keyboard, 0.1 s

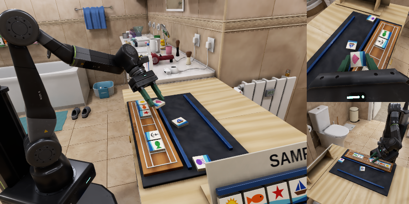R -8 333 665, 50 72 -48, -70 1 -72, 47. Base. Camera 430, -3 45 89, 100 6 0

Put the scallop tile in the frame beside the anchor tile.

> a6 f5 s17 e7 x10
